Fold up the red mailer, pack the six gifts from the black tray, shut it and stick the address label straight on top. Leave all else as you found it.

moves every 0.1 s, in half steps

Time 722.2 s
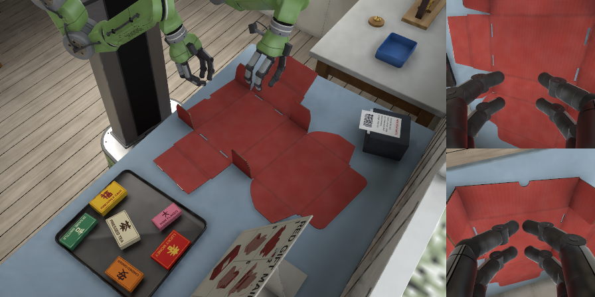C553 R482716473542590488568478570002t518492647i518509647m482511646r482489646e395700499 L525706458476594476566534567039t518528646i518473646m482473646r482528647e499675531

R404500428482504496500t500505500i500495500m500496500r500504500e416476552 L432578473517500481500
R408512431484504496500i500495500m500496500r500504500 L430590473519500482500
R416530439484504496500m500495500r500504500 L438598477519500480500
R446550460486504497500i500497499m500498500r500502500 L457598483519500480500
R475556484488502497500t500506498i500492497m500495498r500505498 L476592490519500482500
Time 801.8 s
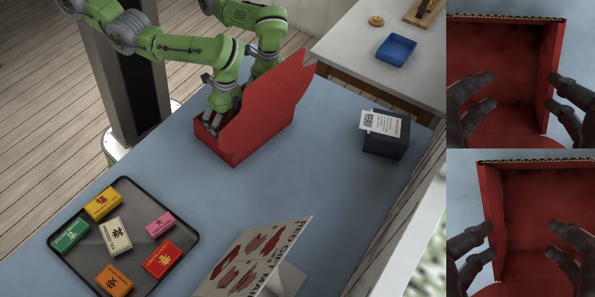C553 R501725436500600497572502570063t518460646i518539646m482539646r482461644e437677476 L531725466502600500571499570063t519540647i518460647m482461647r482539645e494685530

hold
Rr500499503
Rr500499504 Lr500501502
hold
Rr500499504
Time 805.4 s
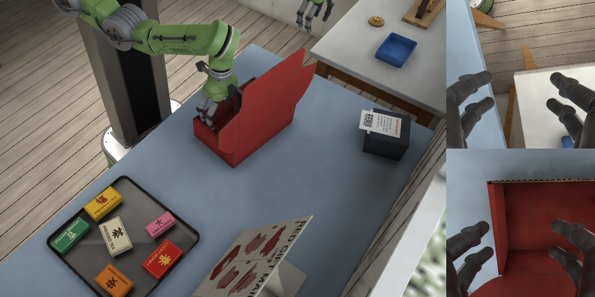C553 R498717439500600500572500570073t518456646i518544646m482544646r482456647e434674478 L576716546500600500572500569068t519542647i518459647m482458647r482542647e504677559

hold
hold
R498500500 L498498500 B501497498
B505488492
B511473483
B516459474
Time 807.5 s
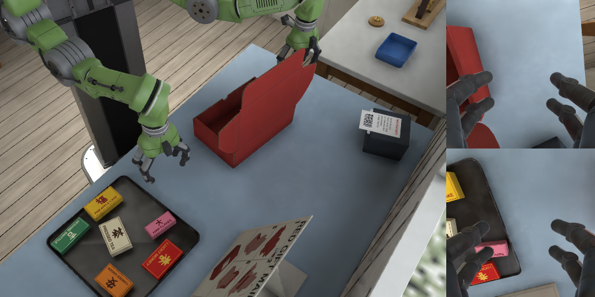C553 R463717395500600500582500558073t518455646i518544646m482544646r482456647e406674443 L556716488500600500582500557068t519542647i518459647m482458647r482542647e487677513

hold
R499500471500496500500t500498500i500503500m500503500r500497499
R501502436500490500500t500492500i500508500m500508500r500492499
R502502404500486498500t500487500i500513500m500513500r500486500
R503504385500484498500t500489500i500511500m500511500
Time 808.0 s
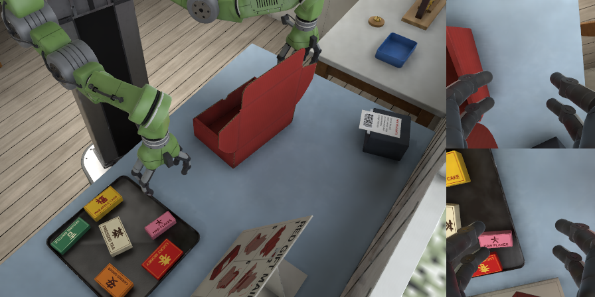C553 R463718384500600501578500562088t518448646i518552647m482552647r482448647e409672436 L557716488500600500582500557068t519542647i518459647m482458647r482542647e487677513

R503502375498482500500i500507500m500507500
R504502373496480499500
R504500382497480497500
R503500394497482497500
R502500414497486497500
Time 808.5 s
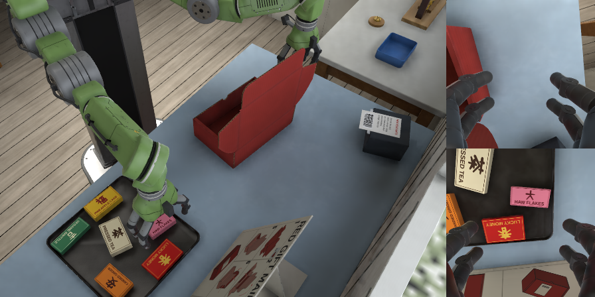C553 R464719354499600501567500574101t518442646i518558647m482558647r482442647e418661415 L557716488500600500582500557068t519542647i518459647m482458647r482542647e487677513

R501500434497488497500
R499498463
hold
hold
hold
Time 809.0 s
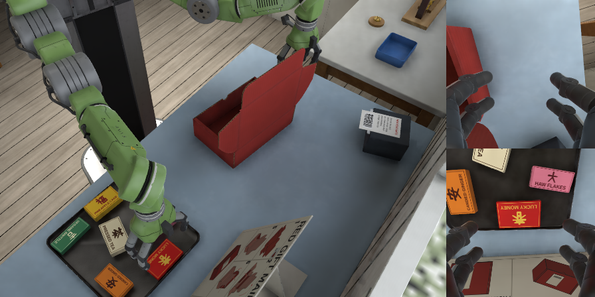C553 R465719345500600500563500578101t518442646i518558647m482558647r482442647e419656408 L557716488500600500582500557068t519542647i518459647m482458647r482542647e487677513

hold
R493534502500498500500e501524496
R489570504e498536500
R488594505
R494588501
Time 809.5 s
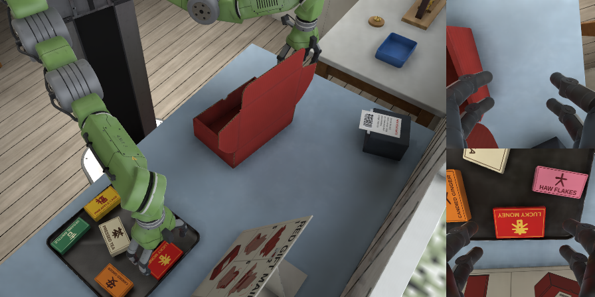C553 R463730345500600500562500578101t518442646i518558647m482558647r482442647e419661408 L557716488500600500582500557068t519542647i518459647m482458647r482542647e487678513

R495580503
R497558503
R497532503
hold
hold
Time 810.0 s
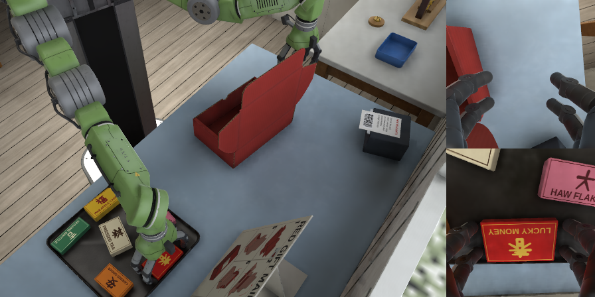C553 R463744345500600500562500578101t518442646i518558647m482558647r482442647e420664407 L557716488500600500582500557068t519542647i518459647m482458647r482542647e487678513

Rt500505500i500498500m500498500r500502500
Rt500507500i500495500m500495500r500504500
Rr500505500
Rt500502500i500495500m500495500r500505500
Ri500495500m500495500r500505500
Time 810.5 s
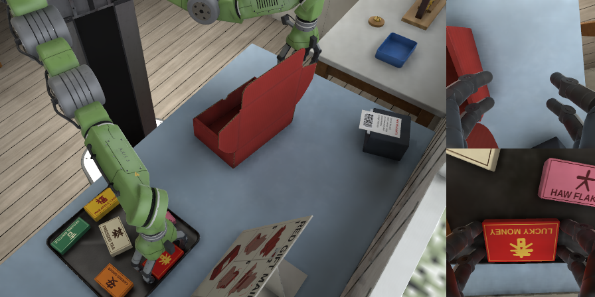C553 R463744345500600500563500578090t518448646i518553646m482553647r482446646e419664407 L557716488500600500582500557068t519542647i518459647m482458647r482542647e487678513

Ri500495500m500495500r500505500
Rt500502500i500495500m500495500r500505500
Rt500503500i500494500m500499500r500506500
Rt500501501i500496501m500496501r500505501
Rt500505501i500490501m500490501r500510501
Rt500509500i500485500m500484500r500515500
R498500501i500484500r500516500
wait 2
R498466501
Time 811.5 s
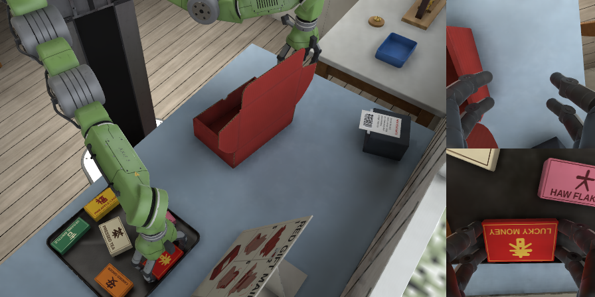C553 R463743345500600500563500578085t518449647i518550647m482550647r482449647e420664407 L557716488500600500582500557068t519542647i518459647m482458647r482542647e487678513

R498428501
R498388500
R498374510500496500500
R506396551500480500500
R513436600502462500500
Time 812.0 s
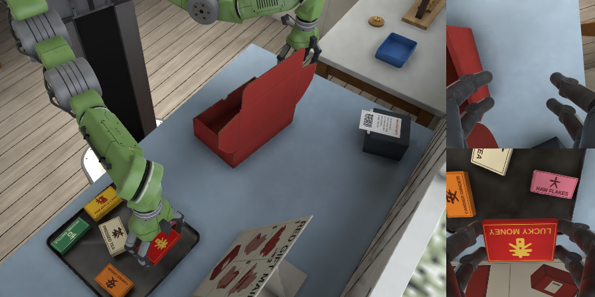C553 R464720348501600499558500581085t518449647i518550647m482550647r482449647e418662412 L557716488500600500582500557068t519542647i518459647m482458647r482542647e487678513

R520472632501444502500
R521488643501430502500
R523498645501420502500
R523500645504414501500
R521500645504410501500
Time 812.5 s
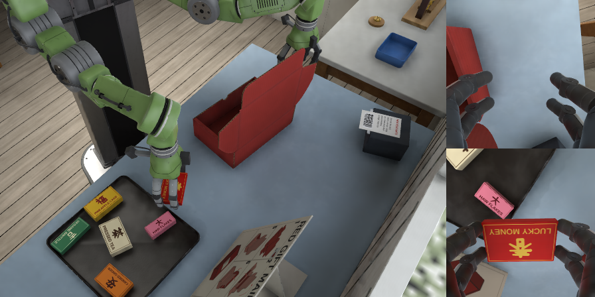C553 R470716383501600499501501600085t518449647i518550647m482550647r482449647e413669435 L557716488500600500582500557068t519542647i518459647m482458647r482542647e487678513

R521498645501410502500
R523498645501416502500
R531498643502426500500e488488559 Le500502498
R556500629502442500500
R582498614502458500500
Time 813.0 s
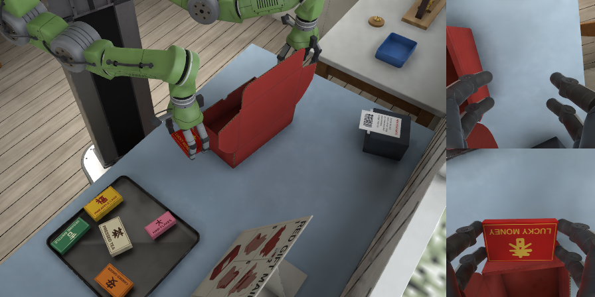C553 R478716418500600499438501579085t518449647i518550647m482550647r482449647e410669451 L557716488500600500582500557068t519542647i518459647m482458647r482542647e488678513

R601500602502476500500
R608498598
R608496598
R606494597
R606494597
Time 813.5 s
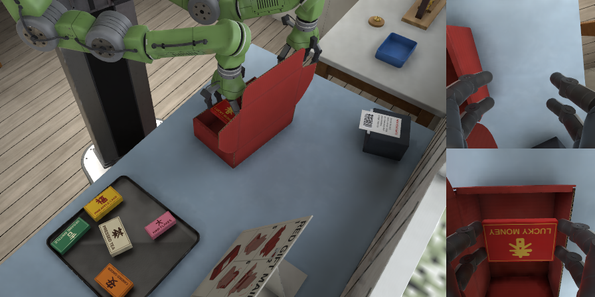C553 R506717443498600499430499572085t518449647i518550647m482550647r482449647e431664457 L557716488500600500582500557068t519542647i518459647m482458647r482542647e487678513

R601504592
R579540572
R552580548
R523602522
R506600508
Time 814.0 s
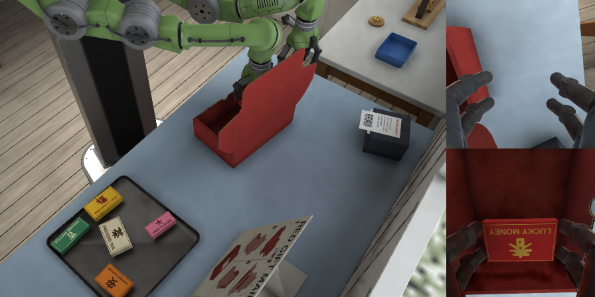C553 R524730459498600499430499572085t518449647i518550647m482550647r482449647e448661463 L557716488500600500582500557068t519542647i518459647m482458647r482542647e487678513

R498580501
R498556501
R500528500
R498510500
R498498500
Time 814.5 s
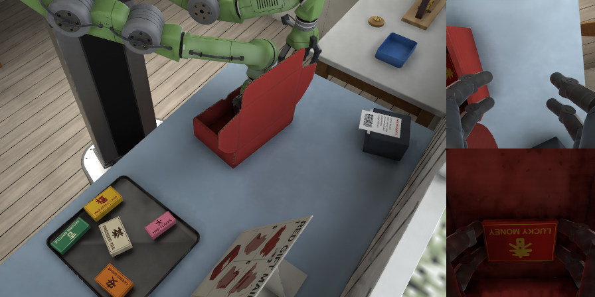C553 R524743459500600500430500572085t518449647i518550647m482550647r482449647e449664463 L557716488500600500582500557068t519542647i518459647m482458647r482542647e487678513

hold
hold
hold
hold
R496496499
hold
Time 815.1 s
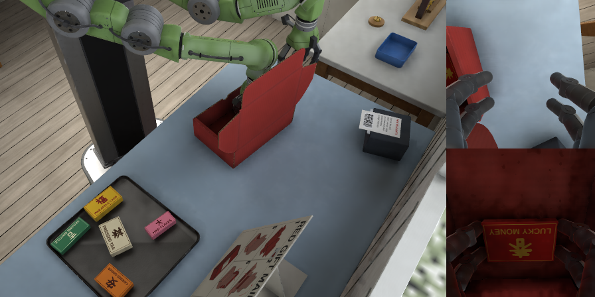C553 R524743459500600500431500572085t518449647i518550647m482550647r482449647e448665463 L557716488500600500582500557068t519542647i518459647m482458647r482542647e487678513

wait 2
Rt500504500i500493500m500493500r500508500
Rt500499500i500500501m500500501r500500501
Ri500501500m500501500r500499500
Rt500499500i500501500m500501500r500499500
Rt500498500i500502500m500502500r500498500
Rt500497500i500502500m500502500r500498500
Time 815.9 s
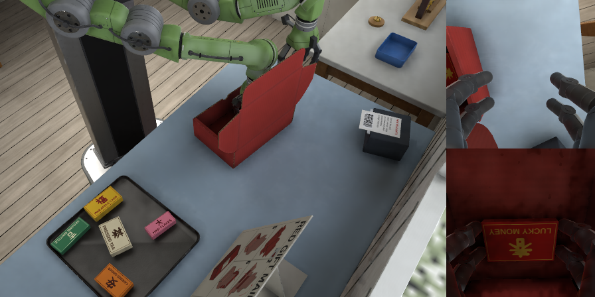C553 R524743459500600500430500572090t518447647i518552647m482552647r482447647e448665463 L557716488500600500582500557068t519542647i518459647m482458647r482542647e487678513

Rt500496500i500504500m500504500r500497500
Rt500498500i500503500
hold
hold
R496480501
R496448501
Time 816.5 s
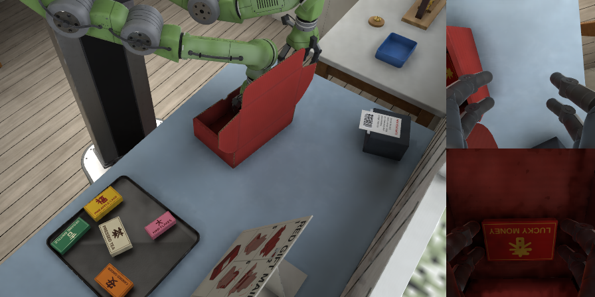C553 R524742459500600500430500572096t518444647i518556647m482556647r482444647e448665463 L557716488500600500582500557068t519542647i518459647m482458647r482542647e487678513

R494412499
R489384493
R464386477
R427416452
R397456430t500508500i500496500m500495500r500505500
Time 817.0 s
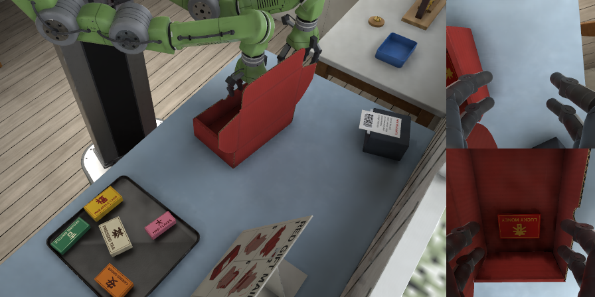C553 R517718454501600499430501572096t518444647i518556647m482556647r482444647e439664461 L557717488500600500582500557068t519542647i518459647m482458647r482542647e487678513

R386482419t500513500i500490500m500490500r500511500
R383496414t500512500i500489500m500489500r500512500
R383502412i500489500m500489500r500512500
R390502408501506504500i500496500m500496500r500505500
R399504400499518504500t500503500i500496500m500495500r500504500
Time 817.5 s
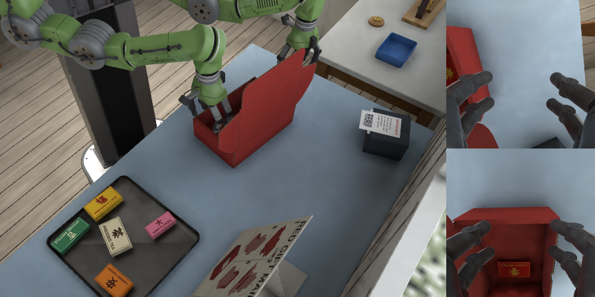C553 R488716433501600500431501573069t518458647i518543647m482543647r482458647e416671455 L557716488500600500582500557068t519542647i518459647m482458647r482542647e488678513

R407504391500534502500t500495500i500496500m500496500r500504500
R411504384500554502500t500502500i500487499m500488499r500511499
R413504382501570504500t500501500i500499500m500499500r500501500
R415504383499582504500t500507499i500496499m500496499r500504499
R413504381500590502500t500502500i500505500m500505500r500495500
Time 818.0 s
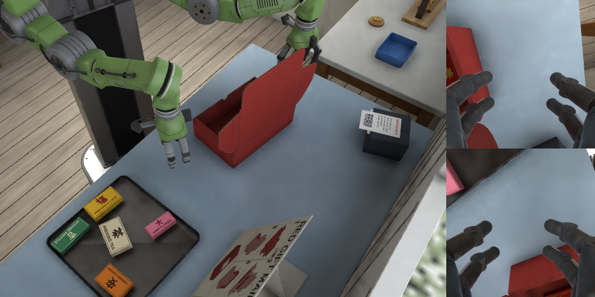C553 R466717404501600501474500597061t518460647i518536647m482536647r482464646e405674447 L557716488500600500582500557068t519542647i518459647m482458647r482542647e488678513

R413504381500594502500i500503500
R415504383500596502500
R415504383498596501500
R418504388498592501500
R422502395498584501500
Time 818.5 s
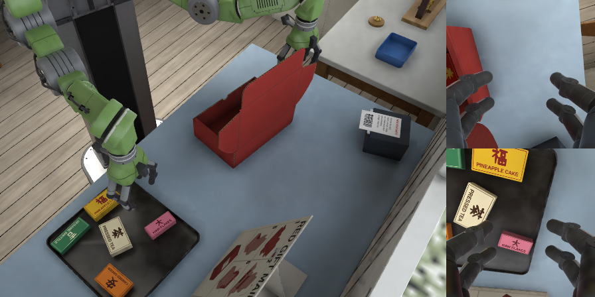C553 R445718375501600500554499584063t518460647i518539647m482540647r482460646e401676435 L557716488500600500582500557068t519542647i518459647m482458647r482542647e487678513

R433502410500576502500
R447500430500566500500
R464500454498546500500
R482500479498522501500
R495498497498506501500
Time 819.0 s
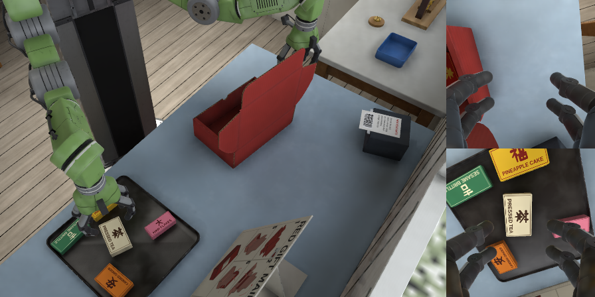C553 R433719359500600501587499549063t518460647i518539647m482540647r482460646e399676425 L557716488500600500582500557068t519542647i518459647m482458647r482542647e487678513

hold
R500498502
hold
hold
R500502502
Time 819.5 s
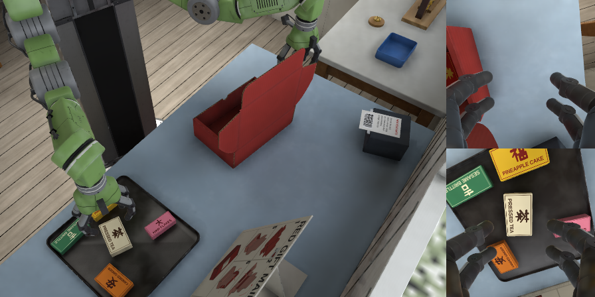C553 R433719359500600500587500549063t518460647i518539647m482540647r482460646e399676425 L557716488500600500582500557068t519542647i518459647m482458647r482542647e487678513

hold
hold
hold
R496532501t500499500i500502500m500501500r500499500
R494568501
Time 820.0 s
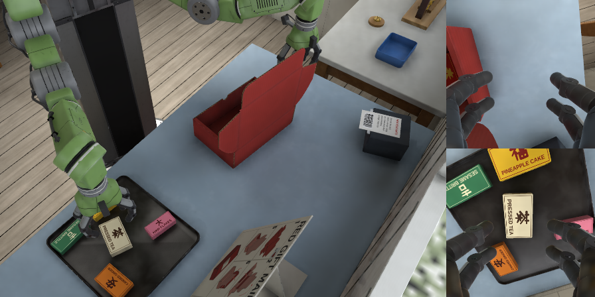C553 R433723359500600500587500549064t518460647i518540647m482540647r482460646e399677426 L557716488500600500582500557068t519542647i518459647m482458647r482542647e487678513

R492592500
R494590499
R496578501
R498558501
R500530502
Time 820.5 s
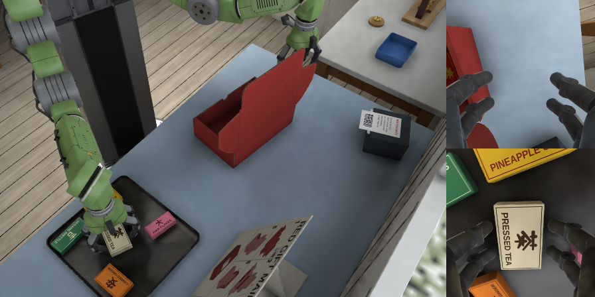C553 R433743359500600500587500549065t518460647i518541647m482540646r482460646e398686427 L557716488500600500582500557068t519542647i518459647m482458647r482542647e487678513

hold
hold
Rt500503500i500497500m500497500r500503500
Rt500505500i500495500m500495500r500505500
Rt500505500i500495500m500495500
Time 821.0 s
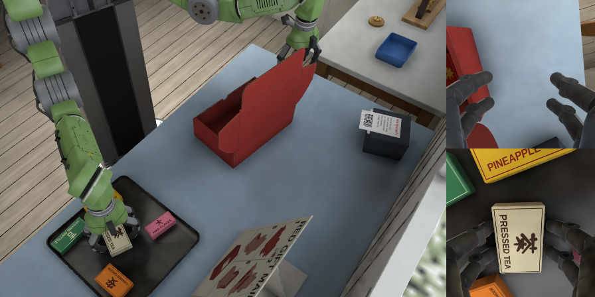C553 R433743359500600500587500549059t518463647i518538647m482537647r482463646e398687428 L557716488500600500582500557068t519542647i518459647m482458647r482542647e487678513

Rt500505500i500495500m500495500r500505500
Rt500505500i500495500m500495500r500505500
Rt500505500i500495500m500495500r500505500
Rt500502500i500498500m500498500r500502500
Rt500505499i500492499m500493499r500507499
Rt500509498i500487498m500487498r500512498
Rt500510497i500485497m500485497r500514497
hold
Rt500509498
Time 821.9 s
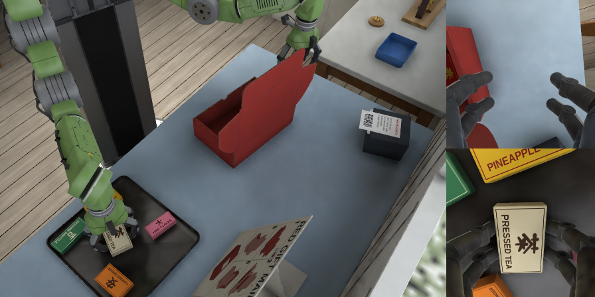C553 R433743359500600500587500549050t518467646i518533647m482533647r482467646e398687428 L557716488500600500582500557068t519542647i518459647m482458647r482542647e487678513

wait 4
R498498501500498500500
hold
hold
R498498500
hold
R498492501
R498464501
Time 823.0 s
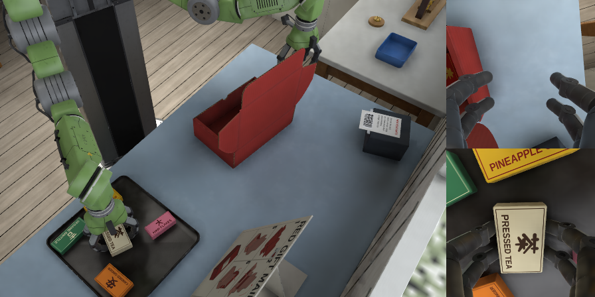C553 R432742359500600500586500550050t518467646i518533647m482533647r482467646e398686428 L557716488500600500582500557068t519542647i518459647m482458647r482542647e487678513

R500426502
R501390504
R511374515500498500500
R540400547500494500500
R573442583502490500500
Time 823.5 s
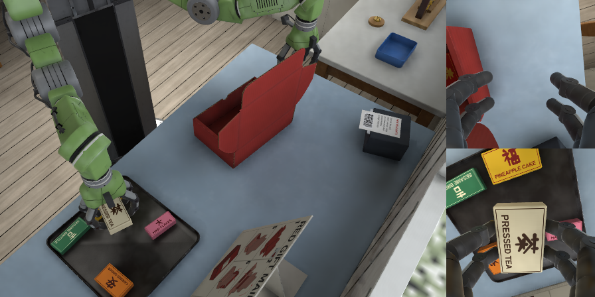C553 R438718365500600499585500552050t518467646i518533647m482533647r482467646e399678428 L556716488500600500582500557068t519542647i518459647m482458647r482542647e487678513

R592478606502486500500
R597492612502484500500
R596498614502484500500
R597498612502484500500
R597498612502484500500
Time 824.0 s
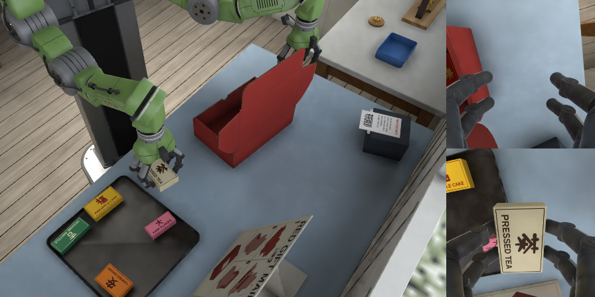C553 R463716392499600499577501564050t518467646i518533647m482533647r482467646e407679440 L557716488500600500582500557068t519542647i518459647m482458647r482542647e487678513

R597500612502484499500
R597498612502488499500
R596498614502492499500
R596498614
R596498614500498498500
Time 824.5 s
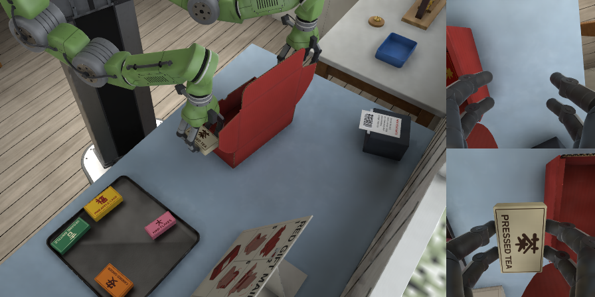C553 R488717420499600500572501569050t518467646i518533647m482533647r482467646e420679448 L557716488500600500582500557068t519542647i518459647m482458647r482542647e487678513

R595498611
R591504608
R577538590
R554576566
R528600538
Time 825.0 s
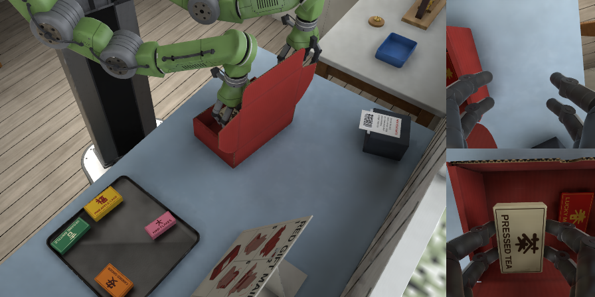C553 R508727442498600499572502569050t518467646i518533647m482533647r482467646e434679456 L557716488500600500582500557068t519542647i518459647m482458647r482542647e487678513

R509600514
R498582501
R494560499
R498530500
hold
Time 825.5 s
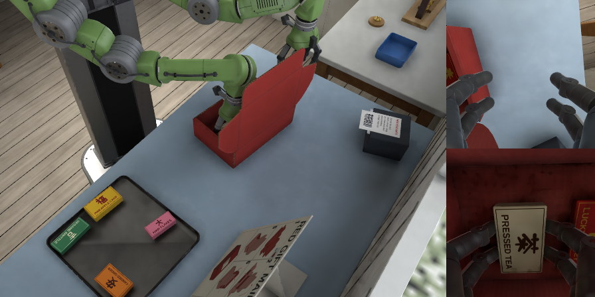C553 R509743443500600500572500569050t518467646i518533647m482533647r482467646e433684457 L557716488500600500582500557068t519542647i518459647m482458647r482542647e487678513

hold
hold
R496498499t500507499i500489498m500489498r500510498
Rt500502500i500496500m500496500r500503500
Rt500499500i500501500m500501500r500499500
Rt500499500i500501500m500501500r500499500
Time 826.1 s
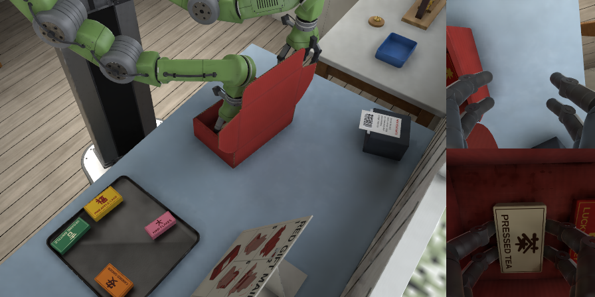C553 R509743443500600500572500569052t518466647i518534647m482534647r482466647e433684457 L557716488500600500582500557068t519542647i518459647m482458647r482542647e487678513

Rt500498500i500502500m500502500r500499500
Rt500498500i500502500m500502500r500498500
Rt500495500i500505500m500505500r500495500
hold
hold
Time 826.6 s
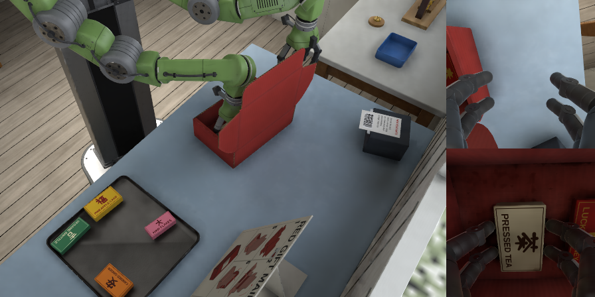C553 R509743443500600500572500569062t518461647i518539647m482539647r482461647e433684457 L557716488500600500582500557068t519542647i518459647m482458647r482542647e487678513

hold
R498494501
R498466501
R496432499
R491398494
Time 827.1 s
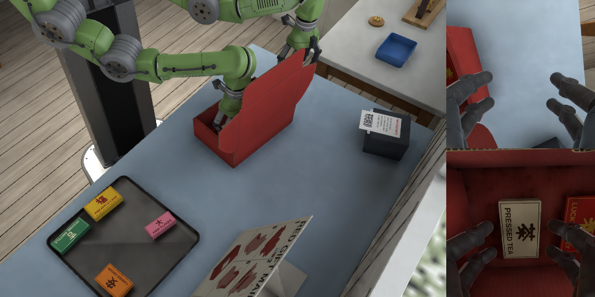C553 R509734443501600500572500569064t518460647i518540647m482540647r482460647e433683457 L557716488500600500582500557068t519542647i518459647m482458647r482542647e487678513

R479384487
R447402465
R413438442t500503500i500497500m500497500r500503500
R389474424
R384494419t500506499i500491499m500491499r500509499
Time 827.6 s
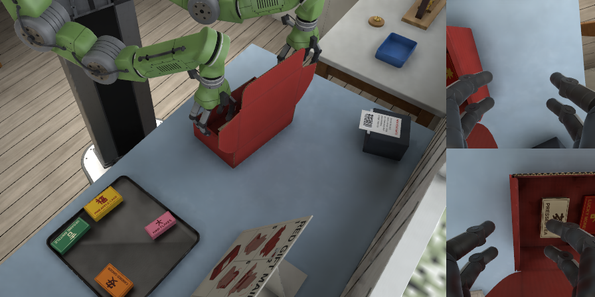C553 R491717430502600500572499569059t518463647i518538647m482538647r482463647e423681453 L557716488500600500582500557068t519542647i518459647m482458647r482542647e487678513

R382504418501510504500t500501500i500499500m500499500r500501500
R382504418499522504500t500505499i500494499m500494499r500506499
R380504418500542502500t500499500i500502500m500502500r500498500
R382504418500562502500
R382506418501578504500r500497501
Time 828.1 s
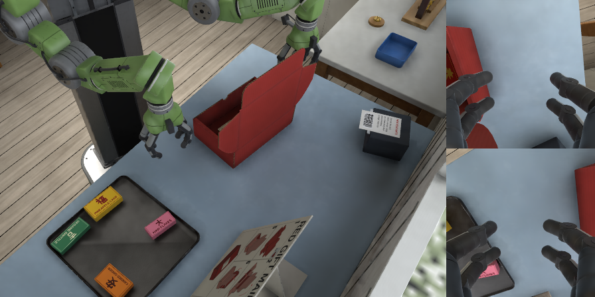C553 R461717410502600500591499541055t518464646i518535647m482535646r482465646e403684451 L557716488500600500582500557068t519542647i518459647m482458647r482542647e488678513

R380506418501588504500i500501500
R380504418500594502500
R382504418500596502500
R387504423500592502500
R397504430499586504500
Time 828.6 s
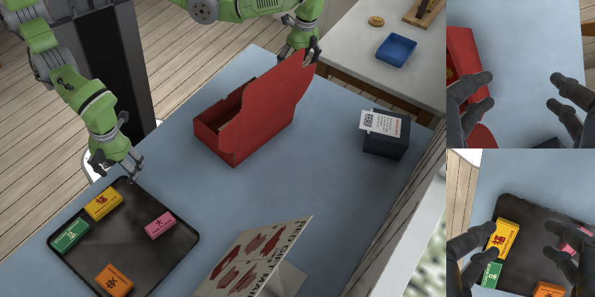C553 R432718390501600500593499464056t518464646i518536647m482536646r482464647e391684449 L557716488500600500582500557068t519542647i518459647m482458647r482542647e488678513

R415502445499576504500
R436502458500562502500
R462500477500536502500
R485500492500514502500
hold
